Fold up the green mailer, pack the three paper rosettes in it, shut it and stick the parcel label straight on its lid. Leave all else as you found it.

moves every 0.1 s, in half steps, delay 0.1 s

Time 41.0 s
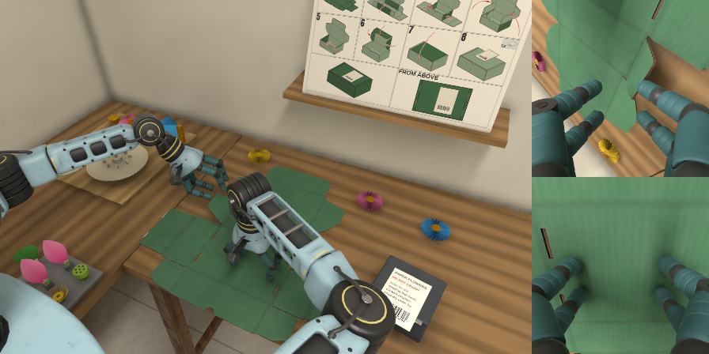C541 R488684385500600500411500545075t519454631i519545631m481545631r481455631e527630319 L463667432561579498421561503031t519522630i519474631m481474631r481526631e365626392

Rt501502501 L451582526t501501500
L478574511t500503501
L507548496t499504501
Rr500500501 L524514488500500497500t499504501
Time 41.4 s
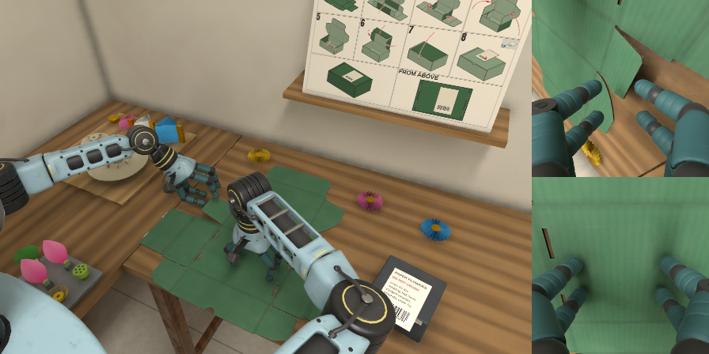C541 R488684384500600500411500545075t519455631i519546631m481546631r481455631e527630319 L456678435562579498421562503031t520522630i519474631m481474631r481526631e361631391

Rt501501501 L524484488500500494500
Rr500499501 L522460489499500490500
Rt501501500r500499500 L525442486500500487500
L538438480500500484500
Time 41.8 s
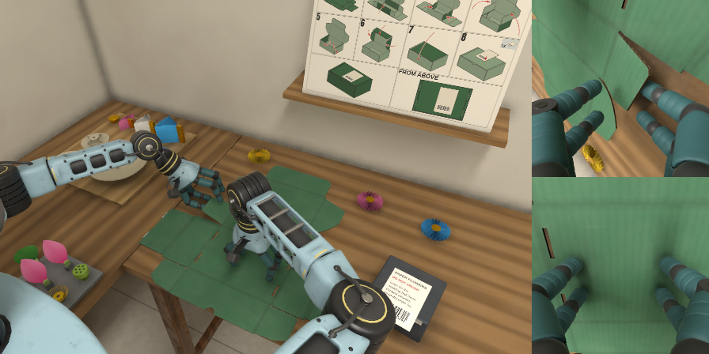C541 R488684385500600500411500545075t519455632i519546631m481546631r481455632e527630319 L459678434564577498423564503034t519525631i519474631m481474631r481526631e362631391

Ri500503501r500499500 L553444473500500484500
Rt500501500m500502500 L568460466
L577480461499500493500
Rr500499500 L578506459
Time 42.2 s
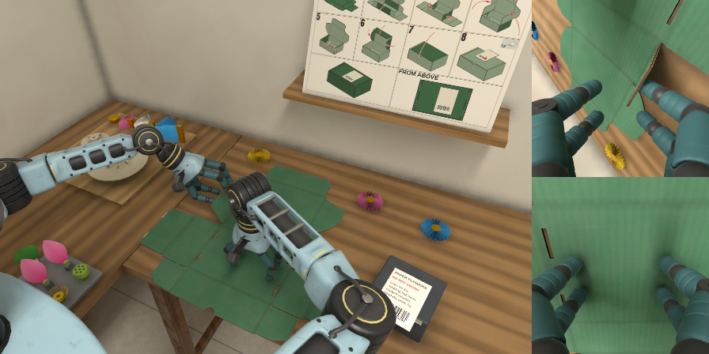C541 R488684385500600500411500545075t519455631i519545631m481547631r481455631e527630319 L467668430570572498428570503036t519527631i519474631m481474631r481526631e363630391

Rm500499500r500499500 L575530462t500498500
L564546467
L552558474
Rm500499500 L536556480
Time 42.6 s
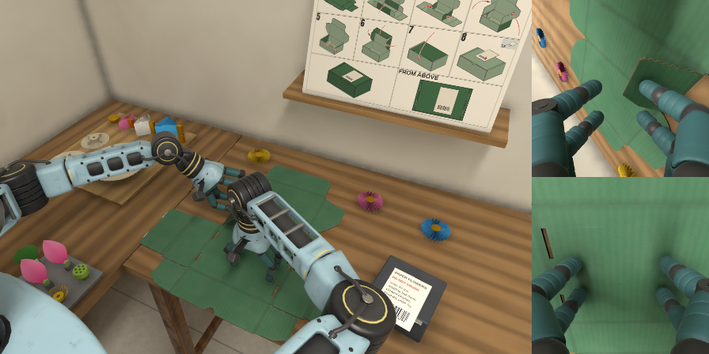C541 R488684385500600500411500545075t519454631i519545631m481547631r481455631e527630319 L480671423571571498429571502035t519526631i519474631m481474631r481526631e372632392

Rm500499500 L522544489
Rr500498501 L510530494
Ri500504500
L500490500500500503500t500503501
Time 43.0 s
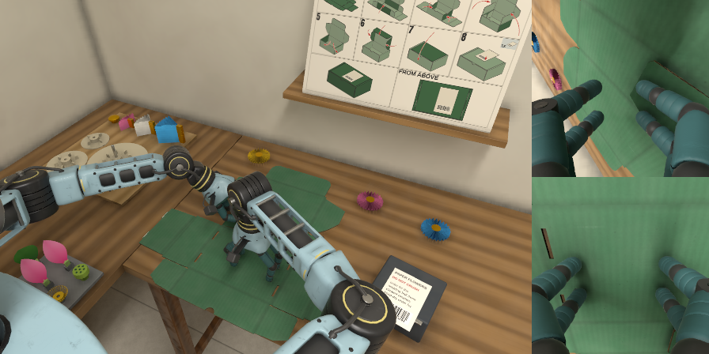C541 R488684385500600500411500545075t519454631i519545631m481546631r481455631e527630319 L484678421571570498430571502031t519522630i519474631m481474631r481524631e376635391

L494448505500500506500t500505501
L480410514500500513500t500506501r500503500
Rt499501501 L461392523501500523500t500504501r500501500
Rm500499500 L461410523501500526500t500502500
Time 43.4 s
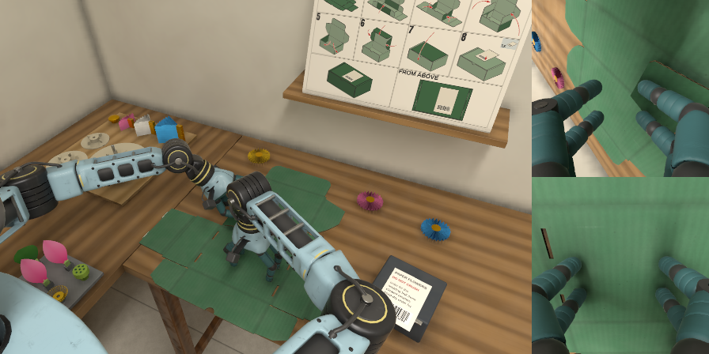C541 R488684385500600500411500545075t519454631i519545631m481546631r481455631e527630319 L483672421569573498427569502034t518525631i519474631m481474631r481525631e375631392

L472444516t500499500
Rr500498500 L488476508
Rm500498500
hold
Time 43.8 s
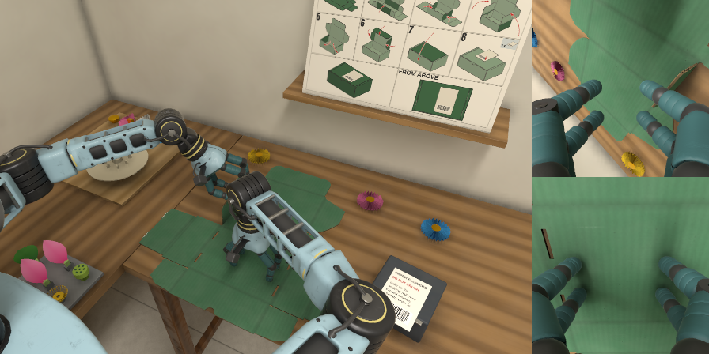C541 R488684385500600500411500545075t519454631i519545631m481546631r481455631e527630319 L477661424561580498420561503035t518526631i519474631m481474631r481526631e375623393

Ri500505501
hold
hold
L496500498
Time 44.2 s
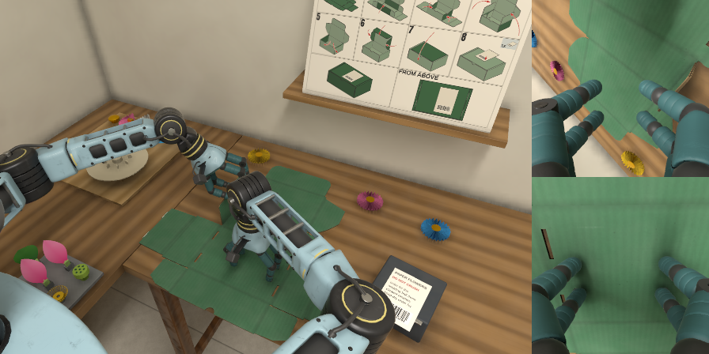C541 R488684385500600500411500545074t518454631i519545631m481545631r481454631e527630319 L477660424560580498420560503035t518526631i519474631m481474631r481526631e375623393

Rt500501500m500501500 L473502484500508500500
Ri500506500m500501500 L442502466500516500500
L398508440500526497500
L365514416499534496500
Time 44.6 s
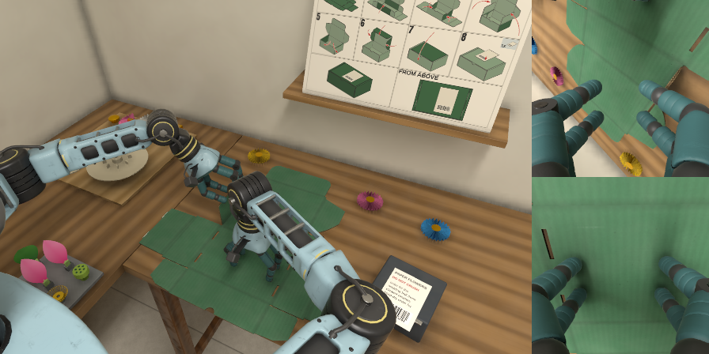C541 R488684384500600500411500545075t518455631i519545631m481545631r481455631e527630319 L472660421560580495421560507035t518526631i519474631m481474631r481526631e371624393

L349528395499540498500
L352542382497542500500
L365564376497540503500
L382580374497536503500e390494436
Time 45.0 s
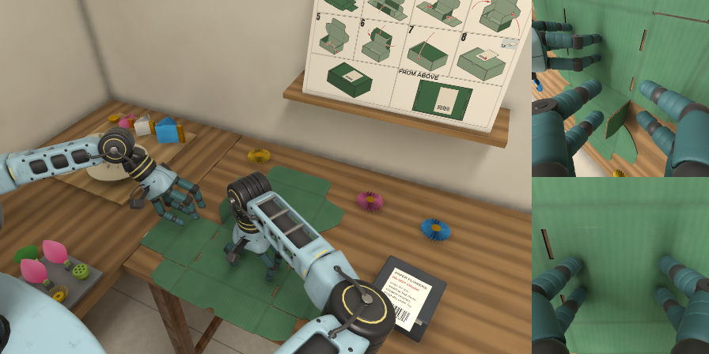C541 R488684384500600500411500545075t518454631i519545631m481545631r481455631e527630319 L447665404559579483425562524035t518526631i519474631m481474631r481526631e347626387

L412584391497530503500
L443576412498522501500
L481554440
L507530462
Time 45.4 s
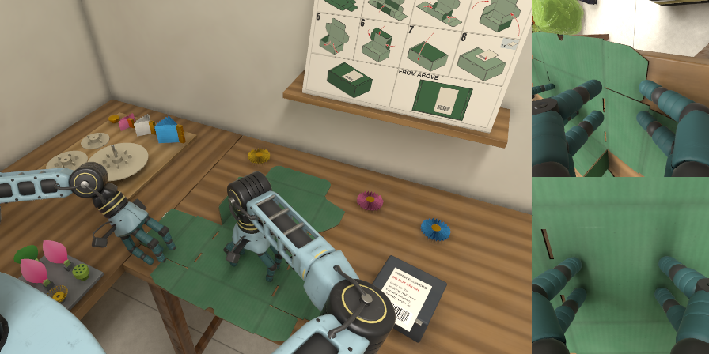C541 R488684384500600500411500545075t518454631i519545631m481545631r481455631e527630319 L433678386556579474429562535035t518526631i519474631m481474631r481526631e331625378

Ri500506500 L516510481498504501500
L513496491
Rr500498500 L510486494
L509474495
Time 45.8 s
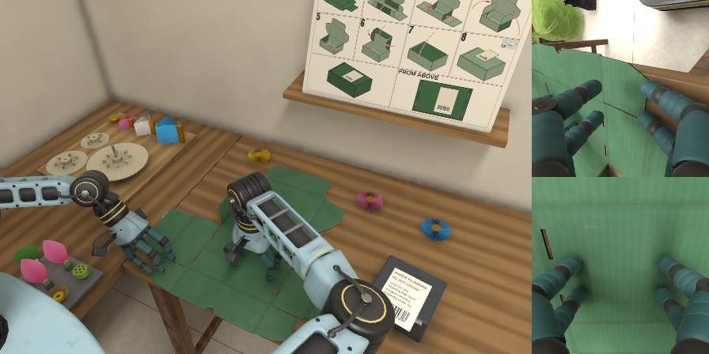C541 R488684385500600500411500545075t518454631i519545631m481545631r481454631e527630319 L434680383555579473430561536036t518527631i519474631m481474631r481527631e331626378

L512464495r500497499
Ri500507499 L516458491t500496499i500504499m500504499r500494499
L524454488t500493498i500509498m500509498r500489497
Rt500502500 L530456485
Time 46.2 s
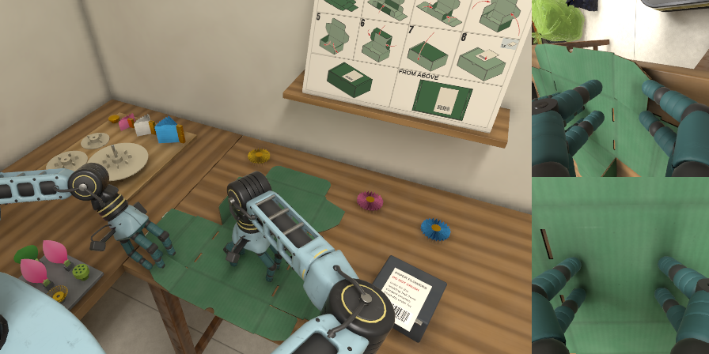C541 R488684385500600500411500545075t518454631i519545631m481545631r481454631e527630319 L435674383554579472430561537036t518528631i519476631m481476631r481528631e332625379

Ri500506500 L537460482t500493499r500490498
Ri500500501m500501501 L533472483t500494499i500505499m500505499r500490498
Rt500503501i500496501r500500501 L498502501t500497500i500501500m500501500r500494499
Rt500503501i500495501m500501501 L457536521t500500501i500498501m500498501r500499501
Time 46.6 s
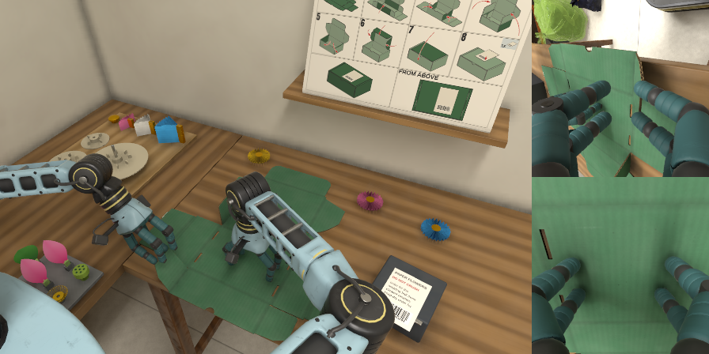C541 R488684385500600500411500545082t518453630i519551631m481545630r481454631e527630319 L439668380554579472430561537020t518520629i519484629m481483629r481518629e335625381

Rt500503501i500493500m500501501 L447568527t500507502i500491502m500491502r500508502
Ri500493500 L462580520t500507502i500491502m500491502
Rt500504501i500492500 L495562504t500505501
Ri500493501 L519532492t500501500
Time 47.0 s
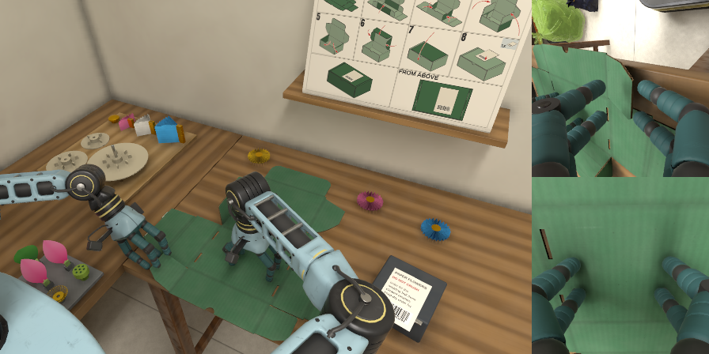C541 R488684385501600501411500545078t518453631i519548631m481545631r481454631e527630319 L432678384555579472430562536032t518525631i519477631m481477631r481523631e330625377

Ri500494501r500501500 L526498488497498497500
L522472489496498493500
Rt500504501 L524450488494500490500
Ri500494501 L531440484494500487500
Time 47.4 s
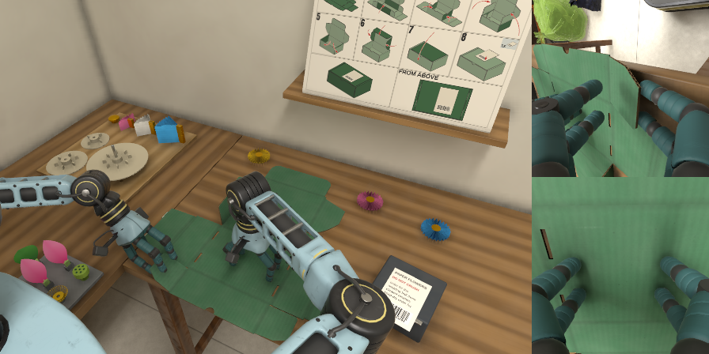C541 R488684385500600500411500545077t518454631i519547631m481545631r481454631e527629319 L436678382557577471431564535034t518525631i519475631m481475631r481525631e332627378

L547440478494500487500
Rt500505501i500494501m500502501 L562450471494500487500
L574470463e547510531
L580492461
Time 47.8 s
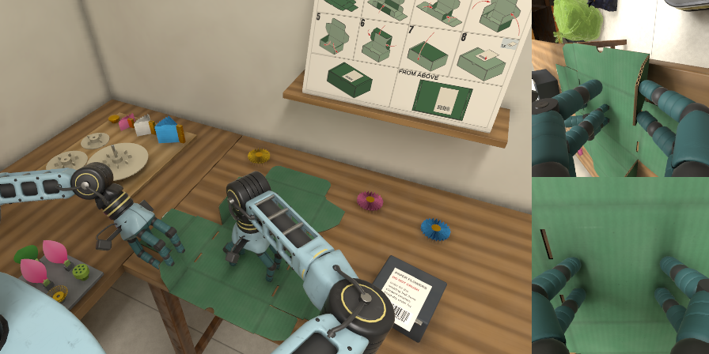C541 R488684385500600500411500545076t518454631i519546631m481545631r481454631e527630319 L444668378562572468436570533035t518526631i519475631m481475631r481526631e334627380

Ri500493501 L578518459
Rr500501500 L572538464
L559552471
L544558478
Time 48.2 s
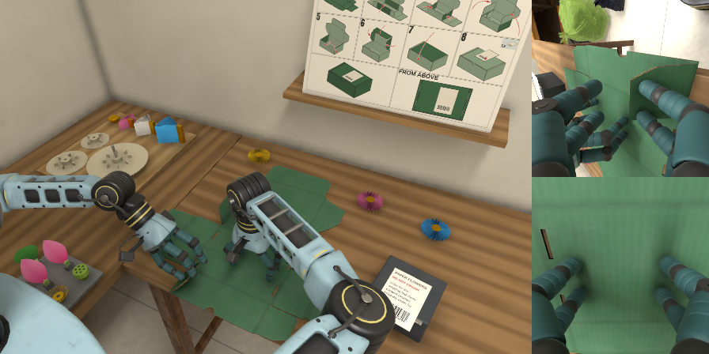C541 R488684385500600500411500545076t518454631i519546631m481545631r481454631e527630319 L456671372563571468437571532035t518526631i519475631m481475631r481526631e344630385

Rt501505500i500493500 L527552485
L516538491t501500500
L507522496
L503508497r500502501
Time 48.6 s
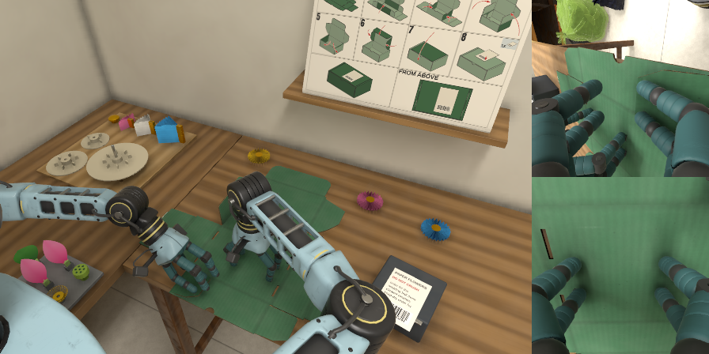C541 R488684385500600500411500545075t519454631i519545631m481545631r481454631e527630319 L461678370563571468437571532031t519522630i519475631m481475631r481523630e350635386

Rm500502500 L497470500501500504500t500504502r500504502
L488426505502500509500t500506502r500505502
Rt500505501i500495500 L472396513507500515500
Rt500505501r500501500 L460396521511500522500r500501500
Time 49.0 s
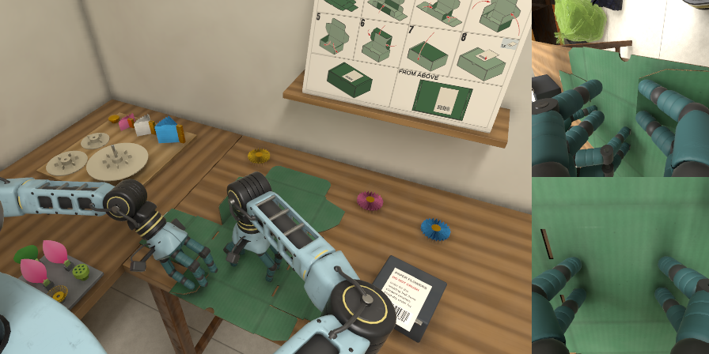C541 R488684385500600500411500545074t519455631i519545631m481546631r481454631e527630319 L459672370561573469435568533035t519526632i519475631m481475631r481525631e350633387

Ri500495501 L465428517508500519500t500500499
L479462510t500499500
Ri500496501
Lt500499500
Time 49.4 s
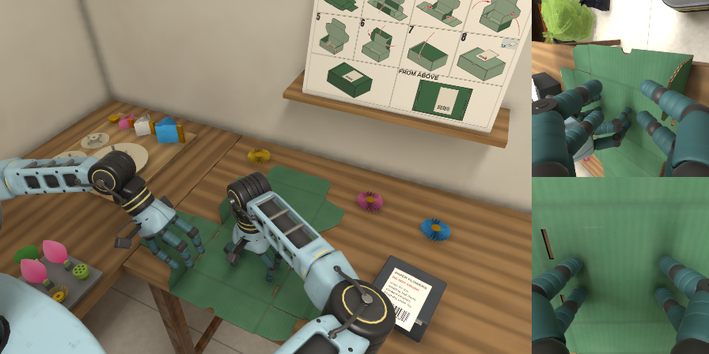C541 R488684384500600500411500545074t519455631i519545631m481546631r481455631e527630319 L454661373554580473429561536035t519526631i519475631m481475631r481526631e349626388

hold
Rm500501500r500501501
hold
Ri500496501
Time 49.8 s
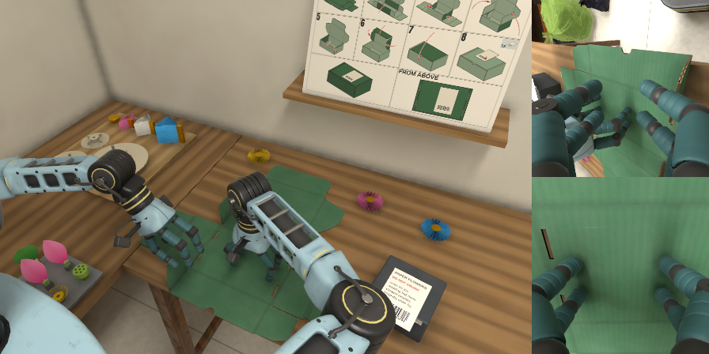C541 R488684384500600500411500545074t519455631i519545631m481546631r481455631e527630319 L454660373554580472429560536034t519526631i519475631m481475631r481526631e349625388

L494500508501500502500
L480502525
Rt500504501i500497501 L456504551503500503500
L432508577502500506500
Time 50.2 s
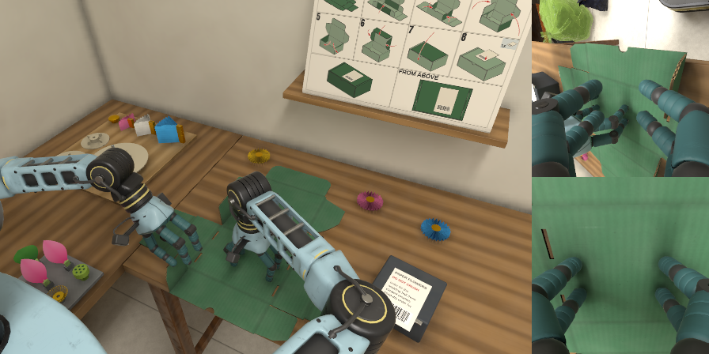C541 R488684384500600500411500545074t519455631i519545631m481546631r481455631e527630319 L452661375553580473429560536034t519526631i519475631m481475631r481526631e348625388

Rm500500501 L417514597505500509500
L414522608506500513500
Rm500500501 L416530614507500515500
Rm500501500r500501500 L419534617507500515500e481488490
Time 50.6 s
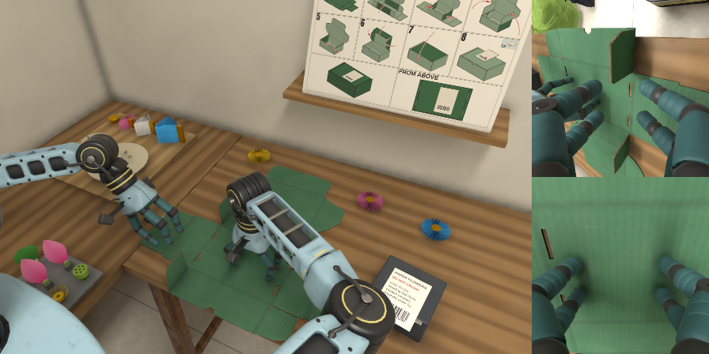C541 R488684385500600500411500545074t519455631i519545631m481546631r481454631e527630319 L438663391549583475426555538034t519526631i519475631m481475631r481526631e339623384

Ri500498501m500500499 L426546613507500515500
L441562603507500515500
L459576585507500515500
L480578562
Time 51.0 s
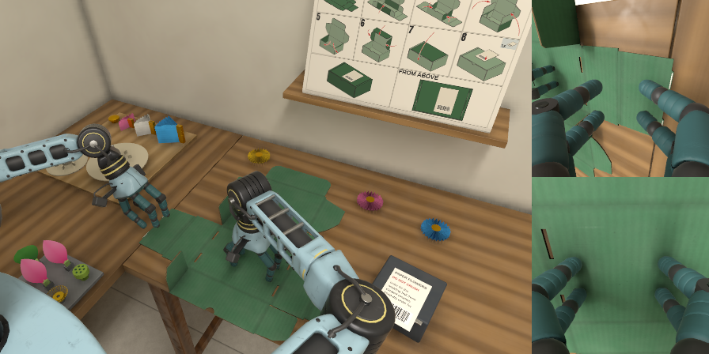C541 R488684385500600500411500545074t519455631i519545631m481546631r481454631e527630319 L426671410543588478422548540034t519526631i519475631m481475631r481526631e337623383

L500566537505498509500
Ri500499500 L519544513504498505500
L526522496
L522504492
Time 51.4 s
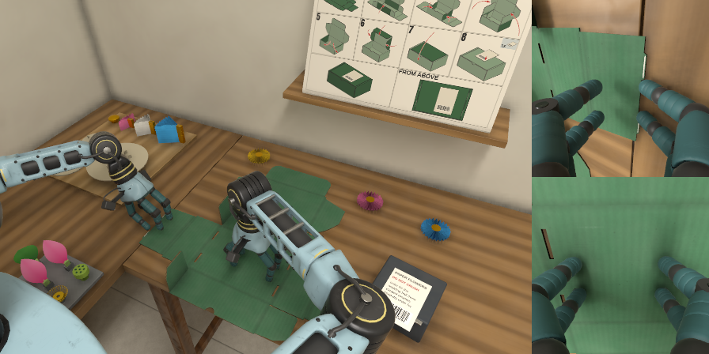C541 R488684385500600500411500545074t519455631i519545631m481546631r481454631e527630319 L426681416539590480420544540034t519526631i519475631m481475631r481526631e341626385

Rt500504500i500499501 L513490494
Rm500500501 L512478495r500499500
Ri500500501 L513466494
Rr500501500 L516456491t500497500r500497500
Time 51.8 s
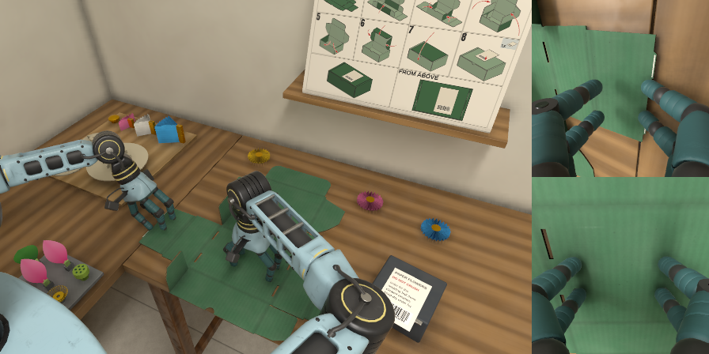C541 R488684385500600500411500545074t519454631i519545631m481546631r481454631e527630319 L428679415539590481420544540037t519528631i519475631m481475631r481528631e342626385

Ri500500501 L521454490
L528454487t500494499r500495499
Ri500501501 L531460484r500493499
L531466484t500492499
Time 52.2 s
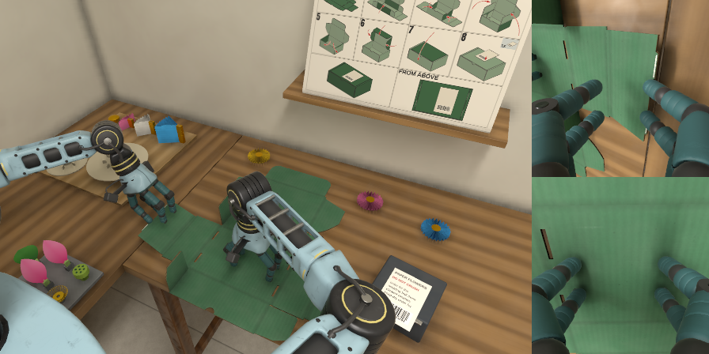C541 R488684385500600500411500545074t519454631i519544631m481545631r481454631e527630319 L430672414539590481419543540038t519530632i519475631m481475631r481529632e343624386

L519474489t499492499r500492499
L496480501r500492498
Rt499504501 L469498516t500493498
Ri500501501 L445528528t500499500r500499500
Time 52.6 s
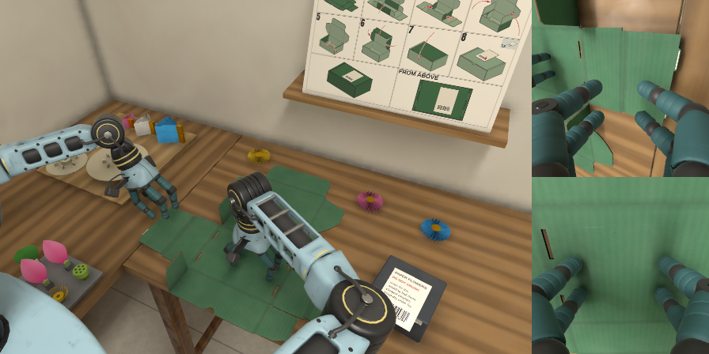C541 R488684384500600500411500545074t519455631i519545631m481546631r481455631e527630319 L432667413539590481420543541031t518523631i519475631m481475631r481523631e344622387

Ri500501501r500500501 L444556530t501503500r500503501
L460572521t500504501r500504501
L479568510
Rt500503501i500502501 L497552503
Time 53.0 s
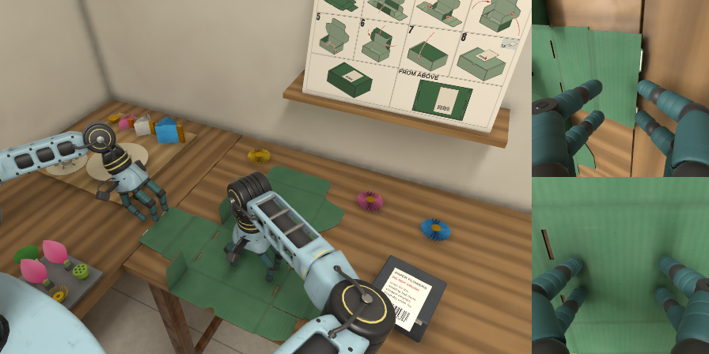C541 R488684384500600500411500546074t518455631i519545631m481546631r481455631e527630319 L423676417540590480420544540033t519524631i519475631m481475631r481524631e340624384

L503534497t500501500
Rm500499500
hold
Rt500503500 L503502500
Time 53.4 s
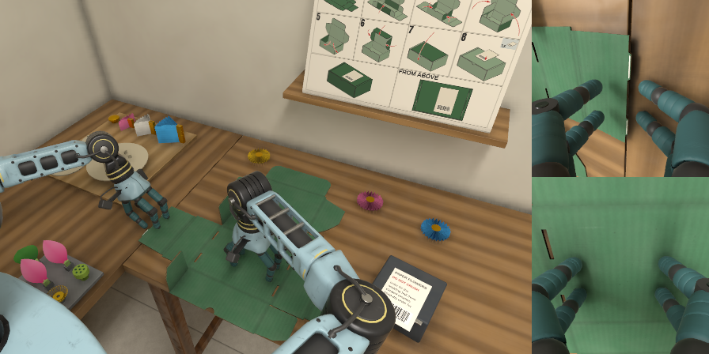C541 R488684384500600500411500546074t518455631i519545631m481546631r481455631e527630319 L423681417539590480420544541034t518525631i519475631m481475631r481525631e340626384

hold
Ri500503500
hold
hold
Rt500502500r500499500
L503500500
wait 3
Ri500504501 L507502496
Rt500502501 L513502494
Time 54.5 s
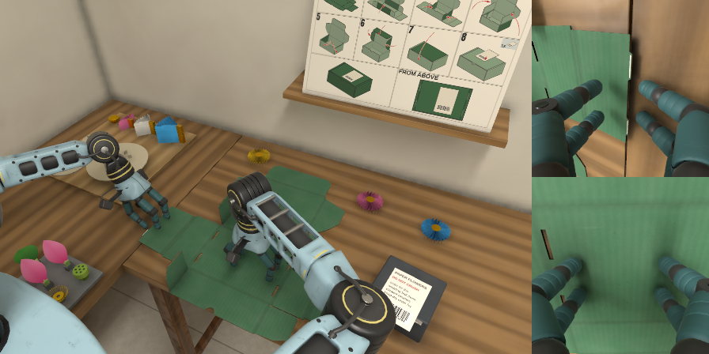C541 R488684384500600500411500546074t518455631i519545631m481545631r481454631e527630319 L424681417539590480420544540034t518525631i519475631m481475631r481525631e340626384

Ri500504500 L525504489
L531504487
L526500488
Ri500505500 L516494491
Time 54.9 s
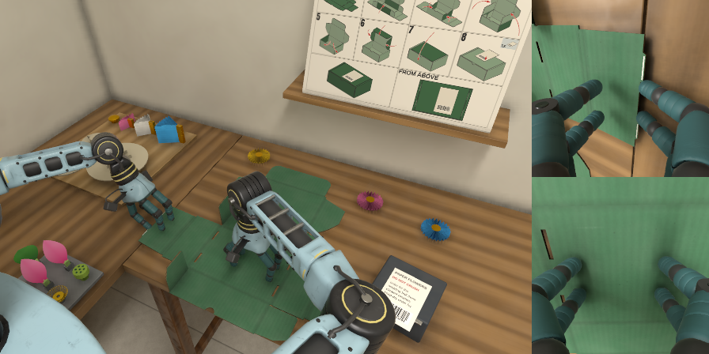C541 R488684385500600500411500546074t518454631i519545631m481545631r481454631e527630319 L427681416539590481420544540035t518526631i519475631m481475631r481526631e342626385

Rm500501500r500500501 L515484493
L515470493
Ri500506500 L518458490t500495500r500495500
L522454489t500493499r500493499
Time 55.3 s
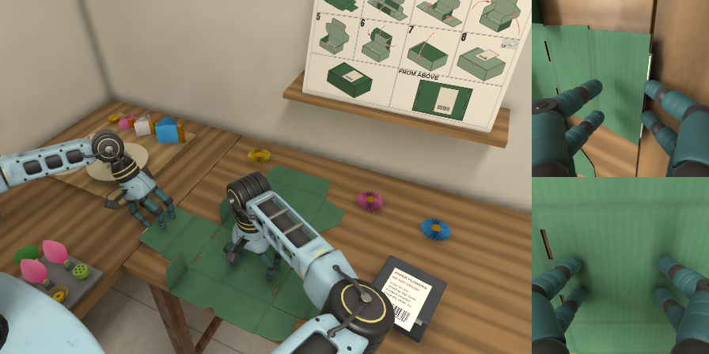C541 R488684385500600500411500546074t518454631i519544631m481545631r481454631e527630319 L428678415539590481419543540039t518530631i519475631m481475631r481530632e342626385

Ri500507500 L526456488r500492499
Rt501503500 L530460485t500492499r500492499
L530466485
Rm500501500 L521470490r500499500
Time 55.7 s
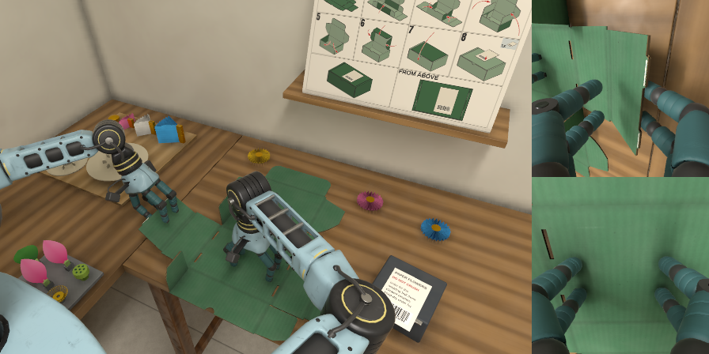C541 R488684384500600500411500546074t519455631i519545631m481546631r481455631e527630319 L432671413539590481420544541032t518524631i519475631m481475631r481524631e344624386

L498476501r500501500
Rr500499500 L473484515t501499500e485488495
L450514527t501500500r500502500e474494488
Rt500501501i500506501 L439546531t500501500e470504483
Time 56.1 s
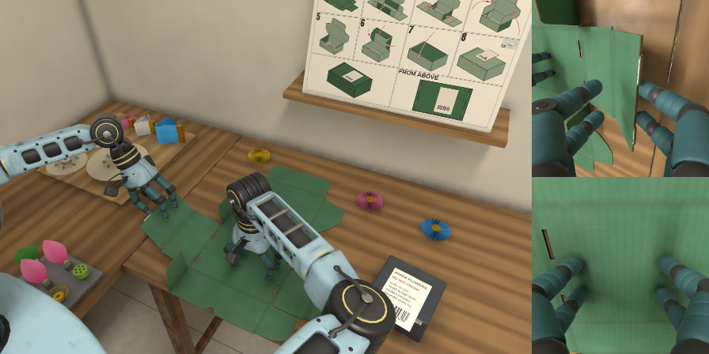C541 R488684384500600500411500546074t519455631i519546631m481546631r481455631e527630319 L431667414539590480420544541031t519523631i519475631m481475631r481524631e344623387

L453568525e477512485
Rm500500501 L472572513t499502500
Rr500499500 L491560505t500502500
Rt500501500m500499500 L502542499
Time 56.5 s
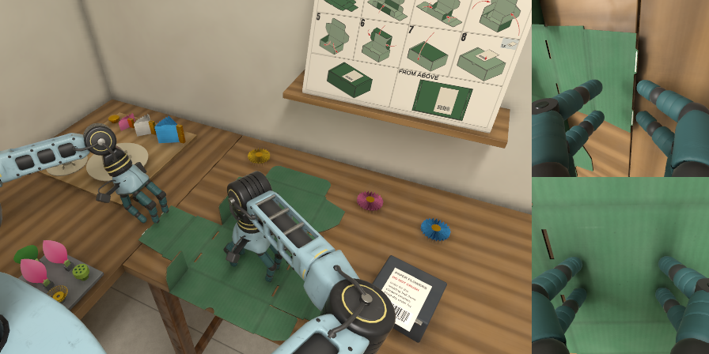C541 R488684384500600500411500546074t519455631i519545631m481546631r481455631e527630319 L423677417539590480420544540033t518524631i519475631m481475631r481525631e340624384

Ri500507500 L504522499
hold
Rt499500500
hold
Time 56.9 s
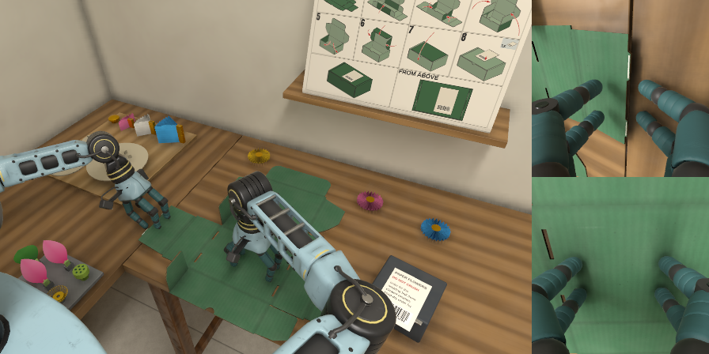C541 R488684384499600500411500546074t519455631i519545631m481545631r481455631e527630319 L424681417539590480420544540034t519525631i519475631m481475631r481525631e340625384

hold
L507500496
Rt500500501 L513502494
L524504488
Rr500499501 L530504485
L525500486
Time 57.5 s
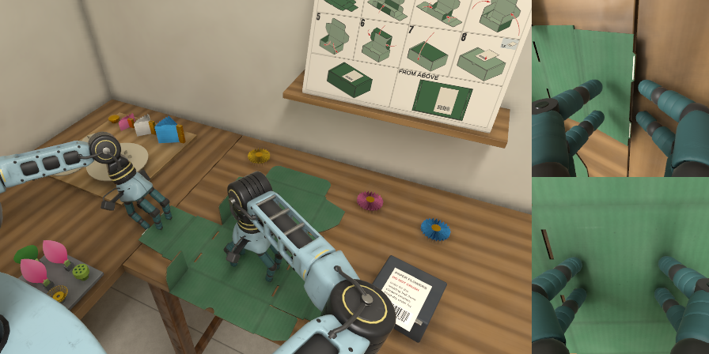C541 R488684384500600500411500546074t518455631i519545631m481545631r481455631e527630319 L425681417539590481420544540034t519525631i519475631m481475631r481525631e341626385

Ri500508499 L516494491t500501500
L510482497
L509468498
Rr500499500 L510458497
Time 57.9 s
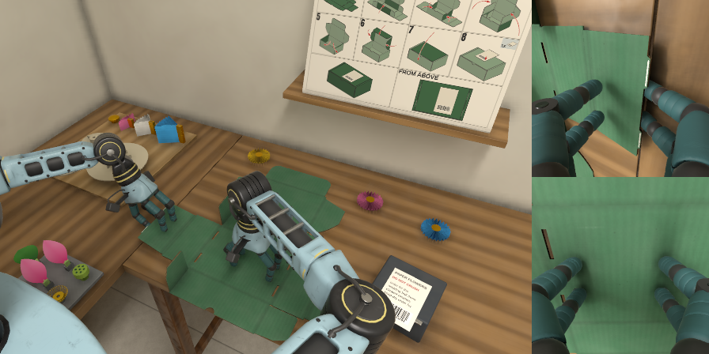C541 R488684384500600500411500546075t519455631i519546631m481545631r481454631e527630319 L428680415539590480420544540034t519526631i519475631m481475631r481525631e342626385

L515454493
Rt500502500i500495501m500497501r500503500 L521454490
Rt500506500i500487501m500491501r500509500 L526458488
Rt500509500i500483501m500487500r500514500 L526464488
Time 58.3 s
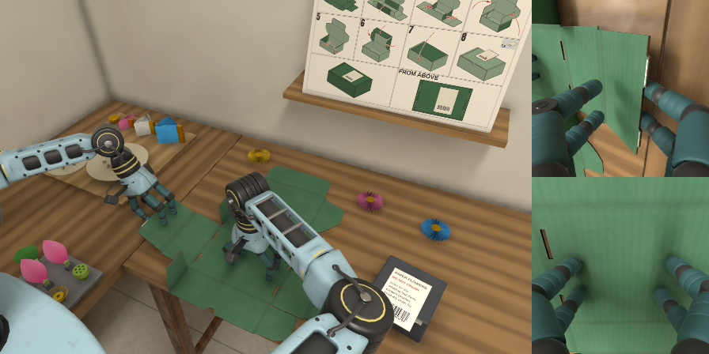C541 R488684385501600500411501546082t519454631i519552631m481544630r481454631e527630319 L430673414539590481420544540035t519526631i519475631m481475631r481526631e343624386

Rr500513500 L521472490
Rt500507500i500488500m500491500r500510500 L498476501
Rt500504500i500491500m500497500r500507500 L475484514t500499500
Rt500503501i500493501m500500501r500504501 L451514526r500499500
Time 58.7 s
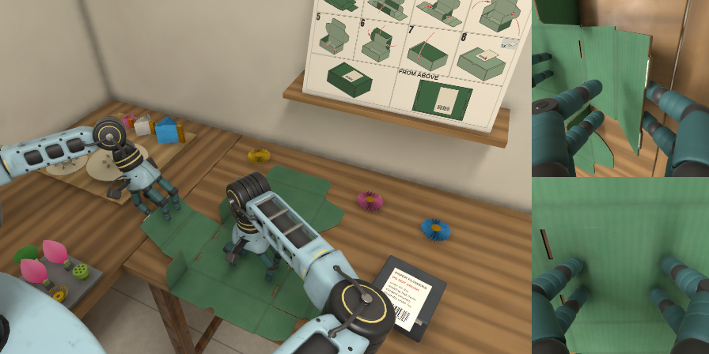C541 R488684385500600500411500546075t519456631i519547631m481539630r481457631e527630319 L433668412539590480420544541035t519526631i519475631m481475631r481526631e345623387

Rt500502501i500495501m500501501r500502501 L439546531
Rt500501501i500496501m500502501 L453568525
Ri500497500m500503500r500501500 L472572513
Rt500501500i500498500m500504500r500501500 L491560505
